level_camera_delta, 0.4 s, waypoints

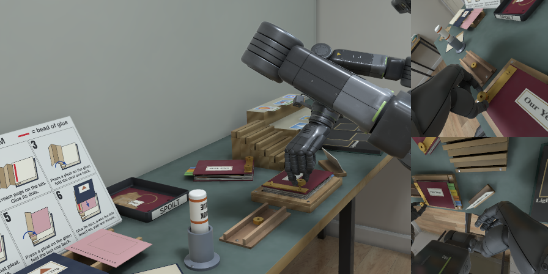R 364 314 1407, 15 12 -98, -14 99 10, 26, tips 16 26 125, 21 67 126, 4 67 125, -12 68 121, -27 69 110. L 206 424 1113, 0 100 0, 81 0 59, 10, tips 15 -29 125, 15 -64 125, 7 -44 65, -10 -42 57, -22 -42 52. Base. Camera 495, -2 26 96, 100 6 0

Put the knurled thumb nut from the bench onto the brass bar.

R500500500500500500500t500500499i500500500m500500500r500500500l500500500 L498504502500499500490t501492498i501508498m500500500r500500499l500500500 B500500500
